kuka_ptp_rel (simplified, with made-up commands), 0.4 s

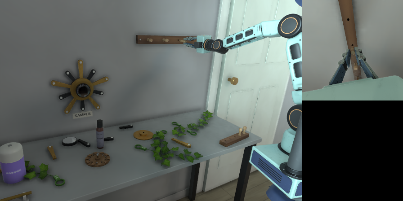R joints 1 21 21 95 9 -25 -111, 765 209 537, 96 27 0, 3 -10 -99, 18. Torso joints 393. Base. Camera -587 801 635, 91 -26 -32, -25 -97 5

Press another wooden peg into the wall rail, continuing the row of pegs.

PTP_REL {A1 -1.36, A2 3.37, A3 -1.13, A4 -5.51, A5 0.34, A6 2.09, A7 -1.14}
GRIP(0.0)
